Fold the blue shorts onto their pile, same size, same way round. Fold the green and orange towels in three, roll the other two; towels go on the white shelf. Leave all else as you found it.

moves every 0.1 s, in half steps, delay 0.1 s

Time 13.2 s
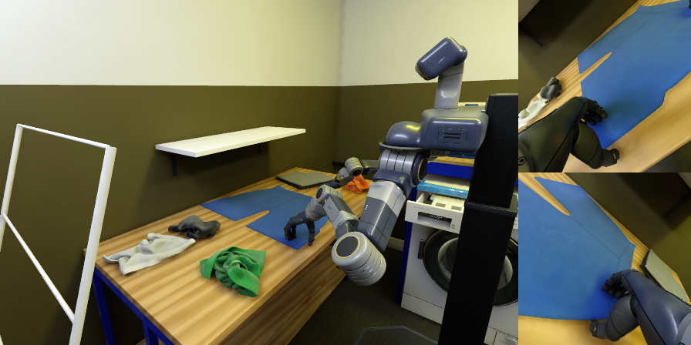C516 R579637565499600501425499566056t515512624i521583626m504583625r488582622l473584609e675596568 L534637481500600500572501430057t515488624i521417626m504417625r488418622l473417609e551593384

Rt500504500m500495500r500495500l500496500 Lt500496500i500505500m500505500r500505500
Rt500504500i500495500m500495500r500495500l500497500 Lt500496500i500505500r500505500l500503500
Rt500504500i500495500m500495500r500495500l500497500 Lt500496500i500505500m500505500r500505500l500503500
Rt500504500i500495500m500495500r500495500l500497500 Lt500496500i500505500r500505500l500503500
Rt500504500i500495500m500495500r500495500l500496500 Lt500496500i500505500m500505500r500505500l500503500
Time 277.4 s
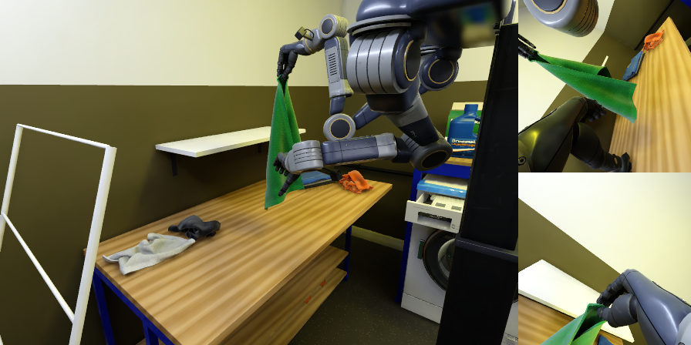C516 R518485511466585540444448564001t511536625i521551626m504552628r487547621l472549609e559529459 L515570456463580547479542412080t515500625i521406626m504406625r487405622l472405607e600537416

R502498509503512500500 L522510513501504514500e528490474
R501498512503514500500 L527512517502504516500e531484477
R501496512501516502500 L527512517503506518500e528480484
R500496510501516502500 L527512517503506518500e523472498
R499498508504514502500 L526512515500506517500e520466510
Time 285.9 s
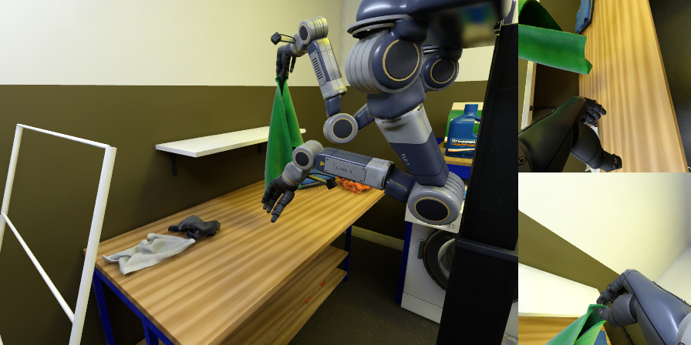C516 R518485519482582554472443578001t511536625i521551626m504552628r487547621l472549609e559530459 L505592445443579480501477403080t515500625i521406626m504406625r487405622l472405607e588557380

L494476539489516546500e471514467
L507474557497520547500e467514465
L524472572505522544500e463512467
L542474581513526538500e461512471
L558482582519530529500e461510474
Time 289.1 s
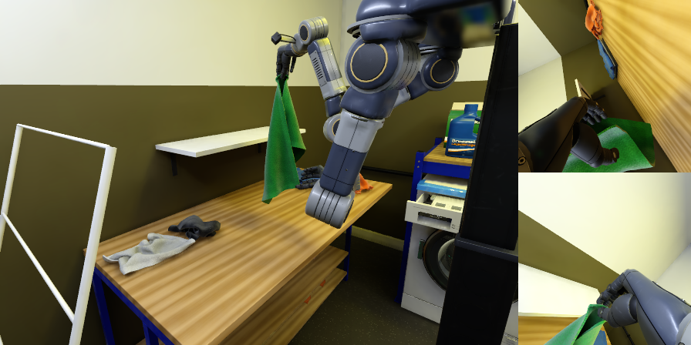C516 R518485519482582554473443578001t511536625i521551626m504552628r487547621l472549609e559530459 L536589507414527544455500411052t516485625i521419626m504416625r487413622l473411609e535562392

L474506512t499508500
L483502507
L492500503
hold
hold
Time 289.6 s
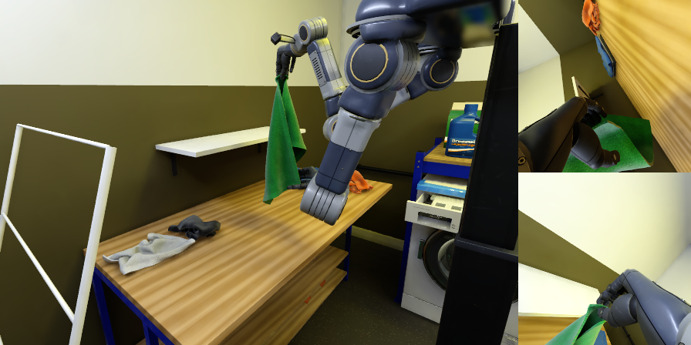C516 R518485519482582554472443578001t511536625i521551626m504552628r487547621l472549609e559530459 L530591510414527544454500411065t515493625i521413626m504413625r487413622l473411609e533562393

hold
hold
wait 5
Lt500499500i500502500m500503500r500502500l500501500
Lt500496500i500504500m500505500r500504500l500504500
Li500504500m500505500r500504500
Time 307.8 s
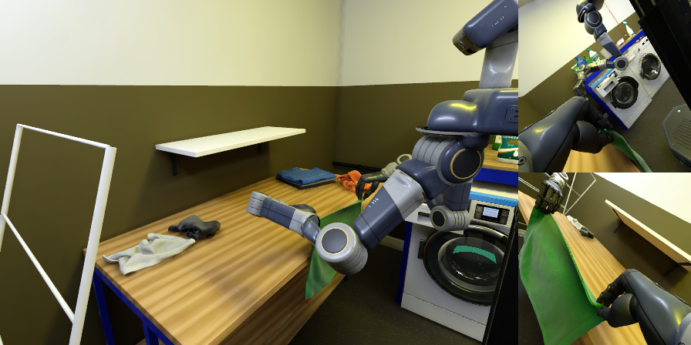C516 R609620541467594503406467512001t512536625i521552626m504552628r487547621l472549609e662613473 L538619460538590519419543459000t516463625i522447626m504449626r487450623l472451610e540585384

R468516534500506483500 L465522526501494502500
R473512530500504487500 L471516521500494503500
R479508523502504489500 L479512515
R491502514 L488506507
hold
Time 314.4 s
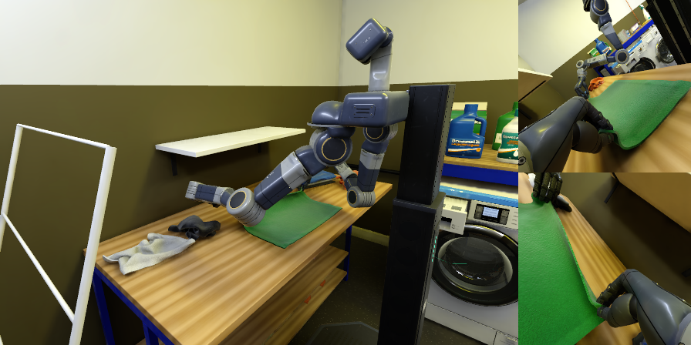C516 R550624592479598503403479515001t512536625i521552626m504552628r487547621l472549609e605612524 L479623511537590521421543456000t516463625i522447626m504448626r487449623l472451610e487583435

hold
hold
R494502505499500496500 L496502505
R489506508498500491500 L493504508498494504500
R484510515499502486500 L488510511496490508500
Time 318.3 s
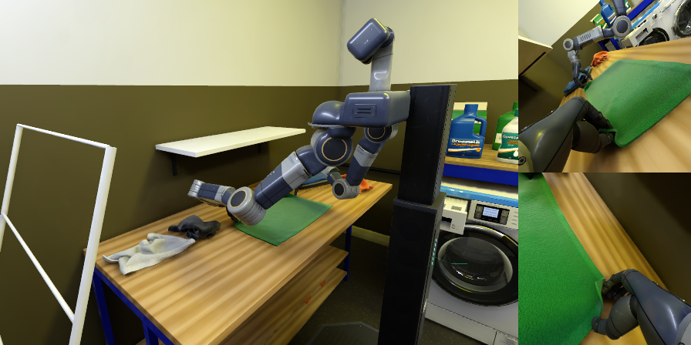C516 R533634599509600497403509524045t515517624i521577625m504577625r487577621l472579609e591606535 L471632518520597517427526437000t515463625i522447626m504448626r488456620l472451610e487583437

R457500532504518512500
R457498537504516512500
R462492533504512509500
R477476512504504509500
R493456490503498508500
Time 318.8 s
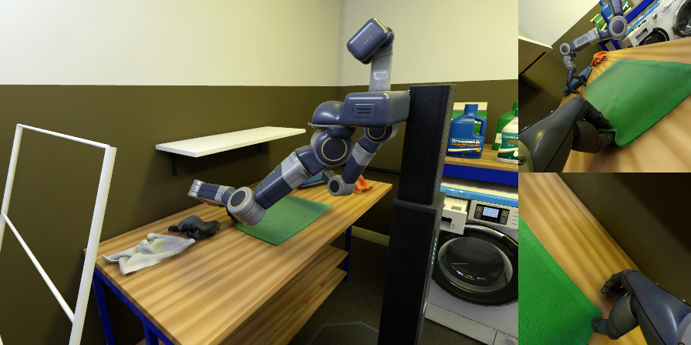C516 R522632607499600500407499536045t515517624i521577625m504577625r487577621l472580609e587604538 L471632518520597517427526437000t515463625i522447626m504448626r488456620l472451610e487583437

R502444476502496506500
R503444470502494506500
R503456468502490503500
R503468463501486502500
R504474455498484501500
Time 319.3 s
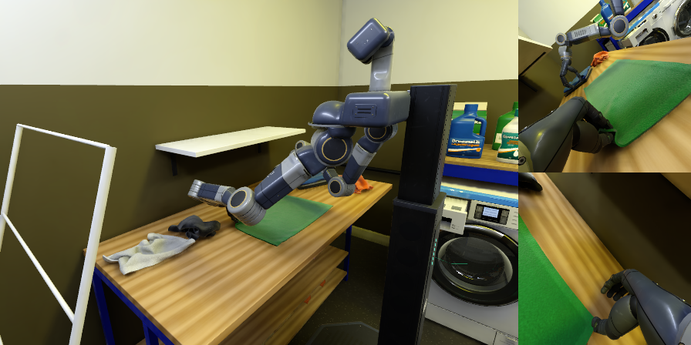C516 R522619599495600502404495528045t515517624i521577625m504577625r487577621l472579609e587604536 L471632518520597517427526437000t515463625i522447626m504448626r488456620l472451610e487583437

R506476448500484500500
R509478441500484500500
R509480438500484500500
R506484438500484500500
R505488436497484500500
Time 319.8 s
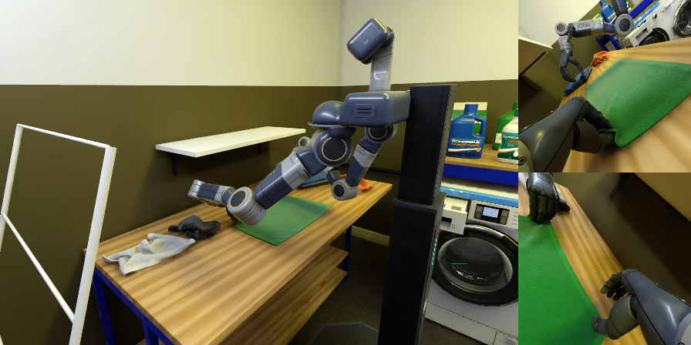C516 R524614583495600502401494513045t515517624i521577625m504577625r487577621l472580609e591607531 L471632518520597517427526437000t515463625i522447626m504448626r488456620l472451610e487583437

R505492439497486500500
R504496442499486498500
R503500443500486497500
R500500443502486499500
R500500443499486498500
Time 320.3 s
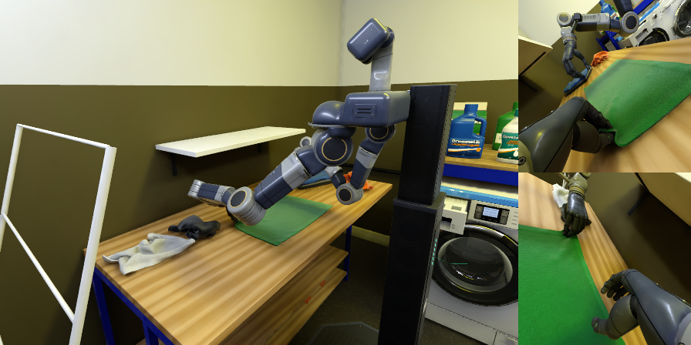C516 R524613567496600501400496499045t515517624i521577625m504577625r487577621l472579609e595609527 L471632518520597517427526437000t515463625i522447626m504448626r488456620l472451610e487583437

R497498442499486498500
R497498442499486498500
R497500442499486498500
R497500442500486497500
R497498442500486497500
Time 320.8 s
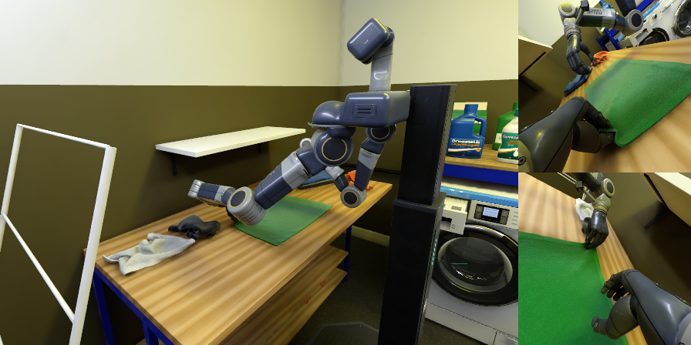C516 R523613551498600500401498486045t515517624i521577625m504577625r487577621l472579609e597610523 L471632518520597517427526437000t515463625i522447626m504448626r488456620l472451610e487583437

R494498442499488498500
R493498443500488500500
R494500445500486500500
R496500451499488498500
R496500461499492498500
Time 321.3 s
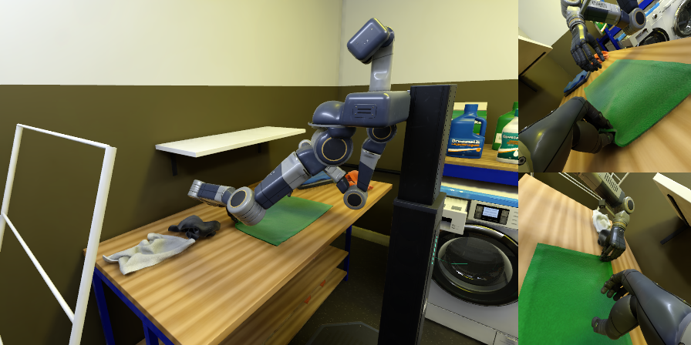C516 R521613535499600500403499474045t515517624i521577625m504577625r487577621l472580609e598611521 L471632518520597517427526437000t515463625i522447626m504448626r488456620l472451610e487583437

R496498471500494500500 L503498500
R499498486500496500500
R502498496
hold
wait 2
R499500488500498500500r500499500l501499500
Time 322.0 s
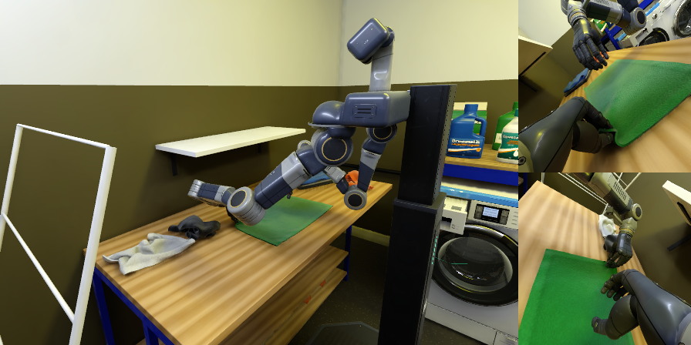C516 R520613531500600500404500471045t515517624i521577625m504577625r487577621l472580609e598611521 L471632518520597517427526437000t515463625i522447626m504448626r488456620l472451610e487583437

R497502475502494499500t500507499i500497500m500499500
R494502465502490499500t500501500i500500501m501500500
R492504456502488499500t500509499i500496500m500497500e492498489
R489508448502486499500t500497500i500501500m500499500
R490510446500486497500t500497501i500501500
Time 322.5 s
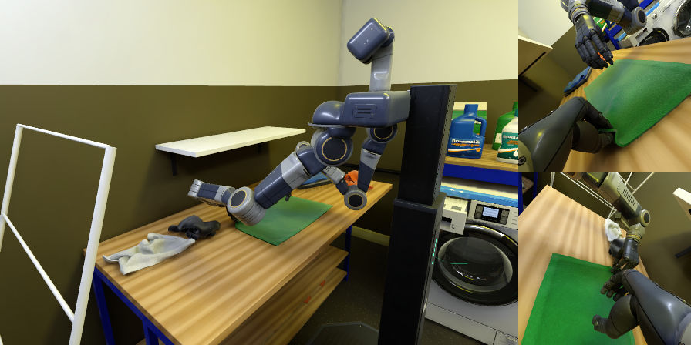C516 R518614523501600501407501463037t515523624i521574625m504575625r488576621l473579609e597611519 L471632518520597517427526437000t515463625i522447626m504448626r488456620l472451610e487583437

R490510446499486498500
R490514446500486500500
R491516447502486499500
R492516449502486499500
R490516450500486500500
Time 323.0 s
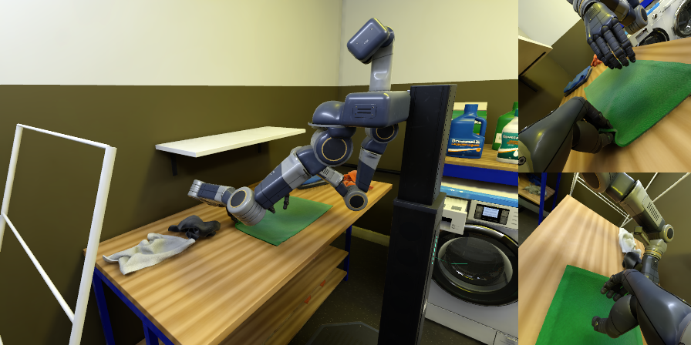C516 R514618508503600502413504451043t515518625i521576626m504576625r488576621l473579609e595610518 L471632518520597517427526437000t515463625i522447626m504448626r488456620l472451610e487583437

R493520450500484497500
R493520450500484497500
R492520452500486500500
R492522449500486500500
R492524446502486499500
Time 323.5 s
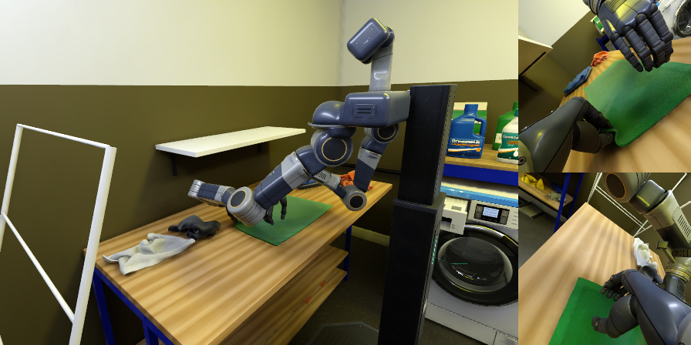C516 R511623494504600503421506439043t515518625i521576626m504576625r488576621l473579609e593610516 L471632518520597517427526437000t515463625i522447626m504448626r488456620l472451610e487583437

R492528449503488498500
R494532455503488498500
R497534470502490499500
R503536483500492500500
R504534495
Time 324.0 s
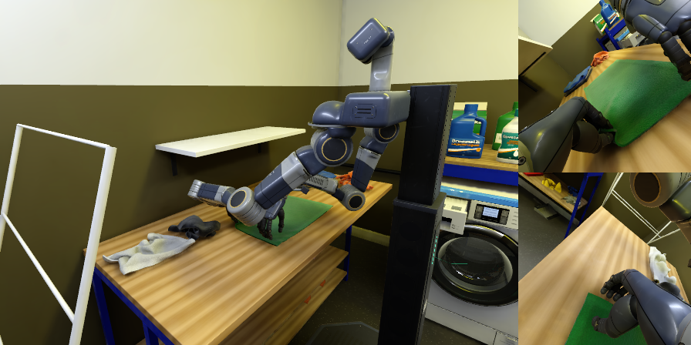C516 R509632482506600507428509431043t515518625i521576626m504576625r488576621l473579609e591609515 L471632518520597517427526437000t515463625i522447626m504448626r488456620l472451610e487583437

R503526498
R502512499
R503506500
hold
hold
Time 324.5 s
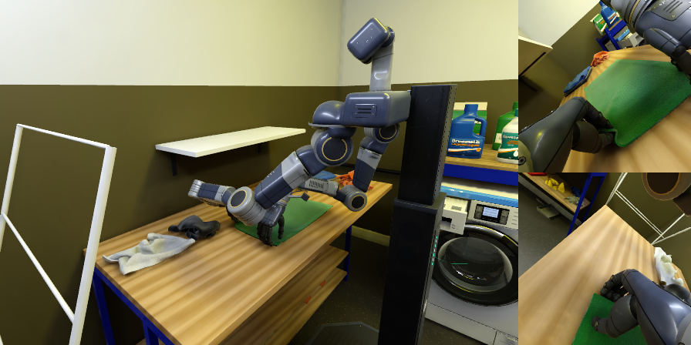C516 R509636482505600506429508430042t515518625i521574625m504576625r488576621l473579609e593609515 L471632518520597517427526437000t515463625i522447626m504448626r488456620l472451610e487582437

R504504502500500500500i500502500
R505506504497500502500
R505506504497500502500i500503500
R504506502497500502500
Ri500503501
R504504502
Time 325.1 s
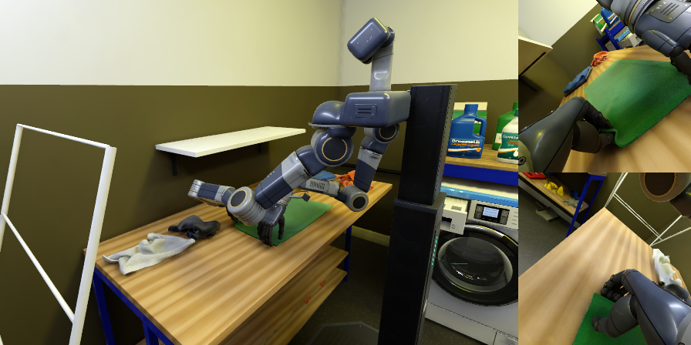C516 R509637482503600503429504430042t515518625i521575625m504576625r488576621l473579609e595610516 L471632518520597517427526437000t515463625i522447626m504448626r488456620l472451610e487582437

Rt500500499
hold
Rt500505499i500497500m500496500r500496500l500497500
Rt500504500i500495500r500495500l500496500
Rm500496501r500495500l500496500
Rt500503501i500494500m500496501r500495500l500496500
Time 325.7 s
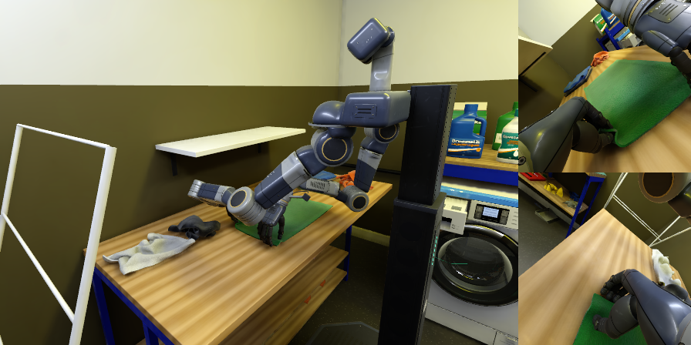C516 R509637482503600502429504430037t515521624i521574626m504572625r488572621l473575609e595610516 L471632518520597517427526437000t515463625i522447626m504448626r488456620l472451610e487583437

Ri500494500m500495500r500495500l500496500
Rt500504500i500494500m500494500r500495500l500496500
Rt500506500i500493500m500494500r500495500l500495500
Ri500493500m500494500r500495500l500495500
Rt500506499i500493499m500494499r500495500l500495500
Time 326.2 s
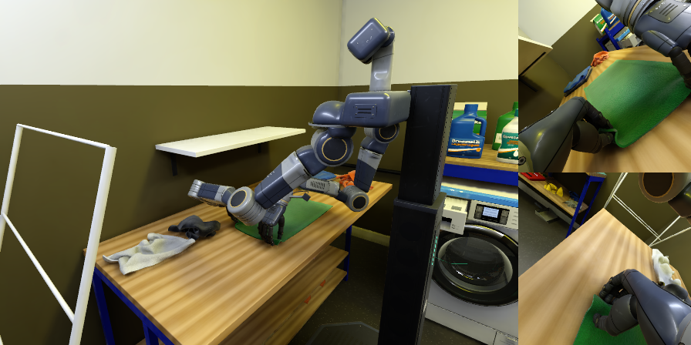C516 R509637482503600502429504430025t515524625i521566626m504563626r488564621l473568609e595610516 L471632518520597517427526437000t515463625i523447626m504448626r488456620l472451610e487582437

Rt500507499i500492499m500494499r500495500l500495500
Ri500494500m500495500r500495500l500495500
Rt500501500i500495500m500495500r500495500l500495500
Ri500495500m500495500r500495500l500494500
Ri500494500m500495500r500495500l500494500
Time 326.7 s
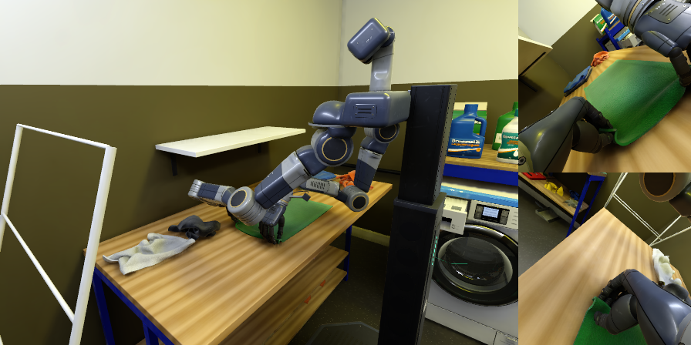C516 R509637482503600503429504430014t515526625i521556626m504555625r487556622l472559609e594610516 L471632518520597517427526437000t515463625i523447626m504448626r488456620l472451610e487583437

Ri500494500m500495500r500495500l500494500
Ri500494499m500495500r500495500l500494500
Ri500494499m500495500r500495500l500494500
Rt501514497i499494497m500497498r500496500
Rt502525493i498489496m501495497
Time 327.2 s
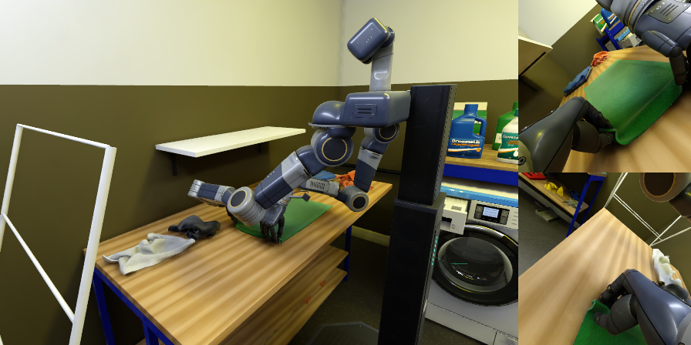C516 R509637482503600503429504430006t515527624i521546624m504548626r487548622l472550610e594610516 L471632518520597517427526437000t515463625i523447626m504448626r488456620l472451610e487583437

Rt503533488i498487493m501493495
Ri499487494m501493496
hold
hold
Rt503530488m500492496
hold
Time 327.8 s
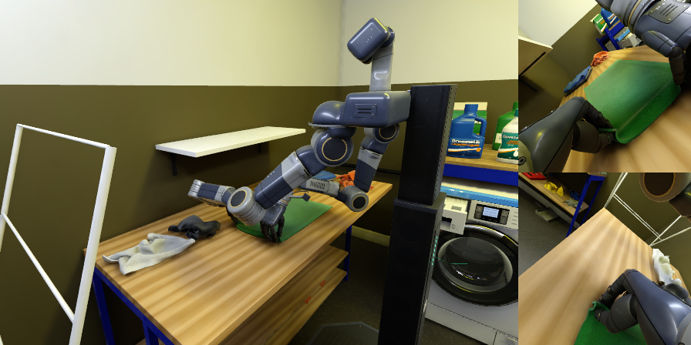C516 R509637482503600503429504430002t515530624i520547624m505548625r487547622l472549610e595610516 L471632518520597517427526437000t515463625i523447626m504449626r488456620l472451610e487583437

Rt503531488i499485493
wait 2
R505498504500500503500m500491496 L501492502500498503500
R508488507 L501484504496498505500
R511478512495500504500 L502476509495496506500
R516470515494500505500t503531488 L502470513493494508500e487482500
R519468519495500506500 L505468516492494509500
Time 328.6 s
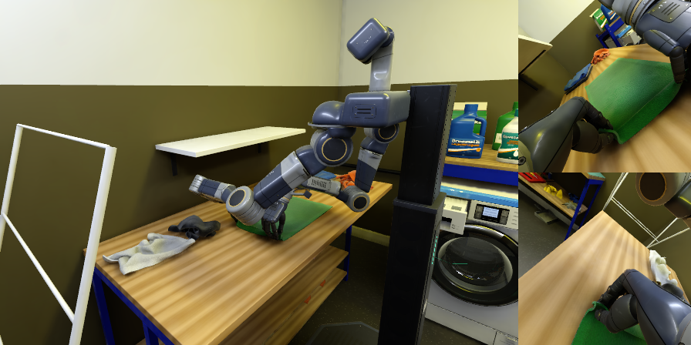C516 R511633484501600500429501430002t515531624i520547625m504548625r487547622l472549610e597611516 L470627520515598514428520434000t515463625i523447626m504449626r488456620l472451610e485580436

R518466521495500506500 L505468521492494509500
R521468522494500505500t503531488 L509470523492492509500
R520470520494500505500 L511470524492494509500
R521472522495500506500m501491495 L516470528493496508500
R522472523495500506500 L520472530492496509500
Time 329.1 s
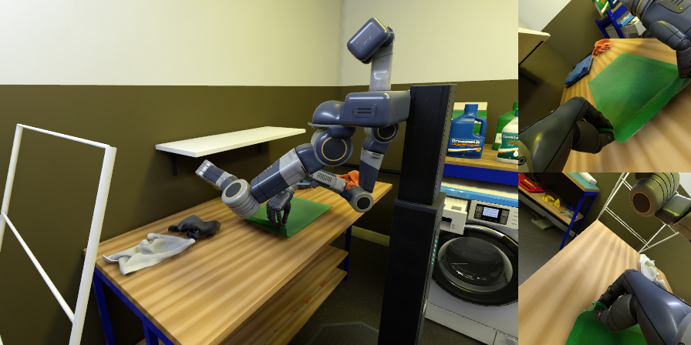C516 R515624490494600495429492430001t515531624i520548625m505548626r487547622l472549610e602612517 L472619526507600506430509429000t515463625i523448626m504449626r488456620l472451610e482576439

R523474525494500505500 L524476532492494509500
R526478525494500505500 L526480535492496509500
R526484528493500508500t503531488 L526484535492496509500e490476530
R530488530493500508500 L531480542493498510500
R537490537492500509500 L541474552492502513500
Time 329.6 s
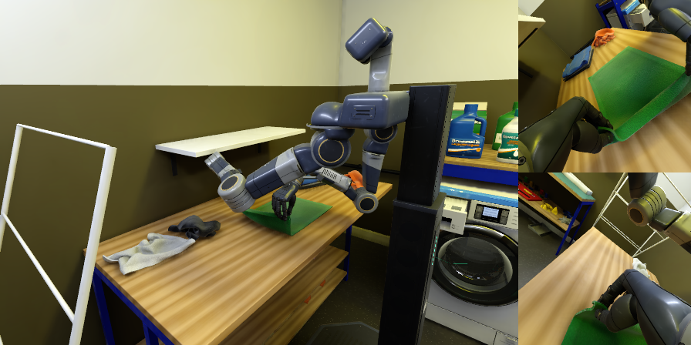C516 R520619495489599489430485430001t515532624i520548625m506548626r487547622l472549610e608613517 L475618530502600498435500424000t515463625i523448626m504449626r488456620l472451610e481572443

R506500501500500500500 L510494507500500500500 B500499500
hold
hold
hold
hold
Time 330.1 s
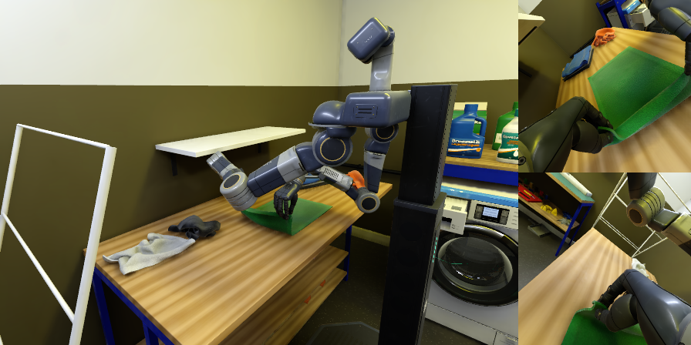C516 R521619495489599489430485430001t515532625i520548625m506548626r487547622l472549610e608613517 L477618531502600498435500424000t515463625i523448626m504449626r488456620l472451610e481573443

L503504498500500500500 B500500500
L505512496
L506516495
L506510495
hold
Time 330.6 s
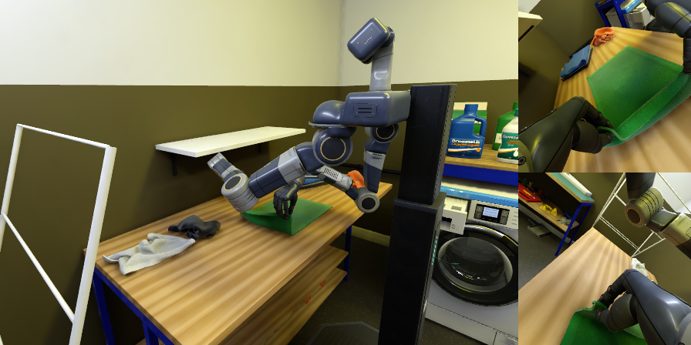C516 R521619496489599489430485430001t515532625i520548625m506548626r487547622l472549610e607613517 L477620531502600498435500424000t515463625i523448626m504449626r488456620l472451610e482574442

hold
hold
hold
hold
R504498502 L504502499504500505500
R505500504 L508504497506500511500
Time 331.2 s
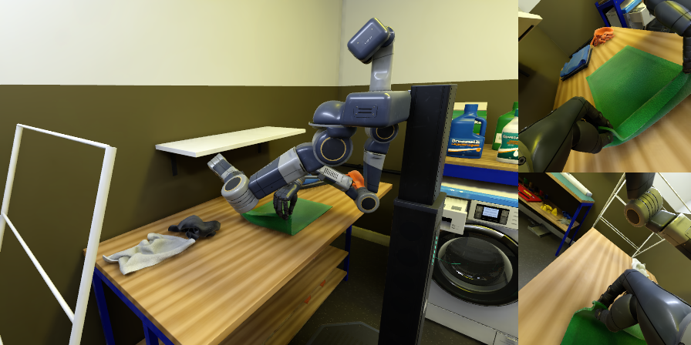C516 R521619495489599489430485430001t515532625i520548625m506548626r487547622l472549610e607613517 L477621531502600498435500424000t515463625i523448626m504449626r488456620l472451610e482575441

R508502504498500501500 L509506496509500516500
R509500506 L512508499511500519500
R513500510498500501500 L514508502513500520500
R517500513498500504500 L516504505511500522500
R520500517496500505500 L521500515506500518500
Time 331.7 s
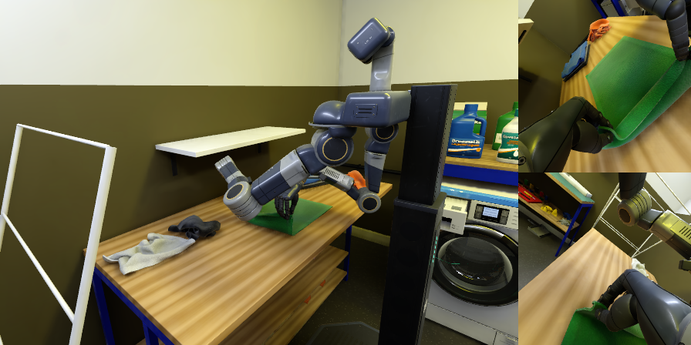C516 R523620497488599488430483430001t515532625i520548625m506548626r487547622l472549610e611613517 L479623531486599508435497424000t515463625i523448626m504449626r488456620l472451610e485580435

R523498521494500505500 L525500524501498514500
R525500527494500505500 L528500531500496513500e494490522
R527500530495500506500 L530498537500496513500
R527500530495500506500 L533498538500496513500
R527500530494500505500 L533500535497496512500
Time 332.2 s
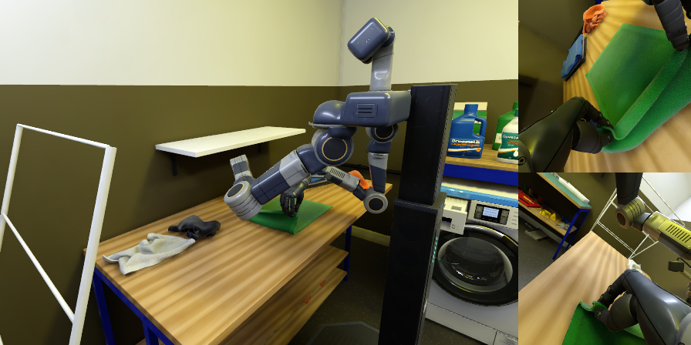C516 R529620504483597483431476431001t515532624i520548625m506548626r487547622l472549610e618613515 L486623539472596508438489422000t515463625i523448626m504449626r488456620l472451610e484578441

R526502528494500505500 L529500533494496509500
R526506528495500506500 L527500533493496508500
R527510530493500508500 L525502534493496508500
R526512528493500508500 L525504534492496509500
R526514528493500508500 L527506533490494507500
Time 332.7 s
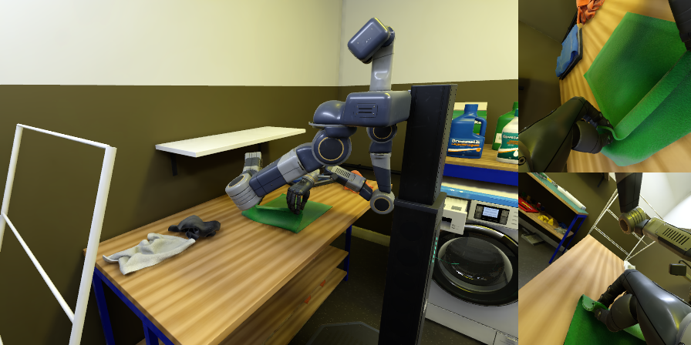C516 R535622512477594477433467433001t515532624i520548625m506548626r487547622l472549610e625612512 L493624548464593502443479421000t515463625i523448626m504449626r488456620l472451610e484575454

R526514528492500506500 L527508533492494506500
R525516527492500506500 L524508532494496505500e510484550
R523518525495500506500 L523510531492498503500e511482549
R521520522495500506500 L522512526494500502500
R519520519494500505500 L521512525494500502500
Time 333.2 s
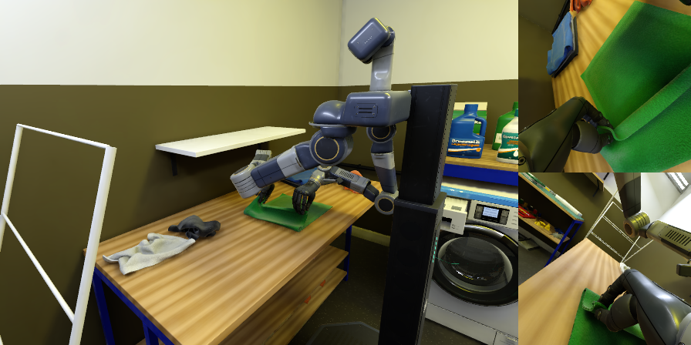C516 R542626519470591471435459436001t515532624i520548625m506548626r487547622l472549610e628612508 L499626557460591492447470421000t515463625i523448626m504449626r488456620l472451610e488571468

R516516515495500504500 L515512521496498501500
R513510510 L511508514497498500500
R506506505498500501500 L506504505498500501500
hold
hold
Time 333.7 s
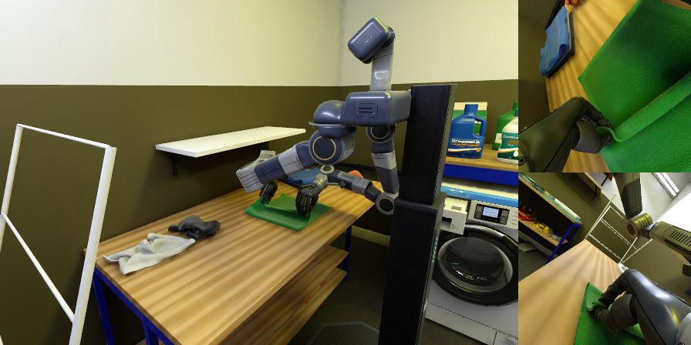C516 R544629523468589468437455438001t515532624i520548625m506548626r487547622l472549610e629611507 L502629561459591489448467422000t515463625i523448626m504449626r488456620l472451610e490570473

hold
hold
R502500499505500496500 L500502500500500497500
R503504500510500493500 L501504502504502495500
R503506500512500489500 L502506503507502492500
R504508502514500485500 L501506504507502492500
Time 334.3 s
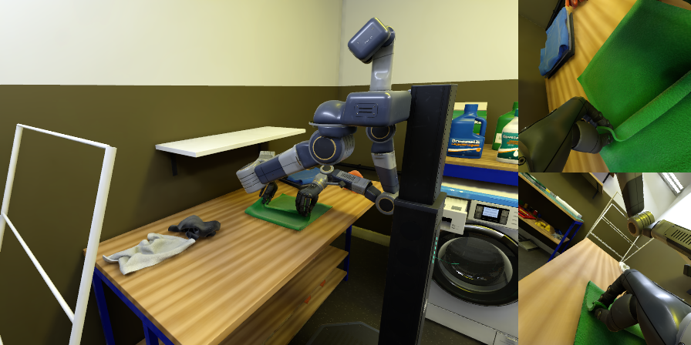C516 R545630523471592472435460435001t515532624i520548625m506548626r487547622l472549610e628611508 L502630562462592491446470422000t515462625i523448626m504449626r488456620l472451610e491572472

R504508502516500485500 L501508504507502492500
R504508502515500486500 L501510504507502490500
R504508502513500488500 L502508503506502491500
R503506500510500490500 L501504502504502495500
L501502502503502498500
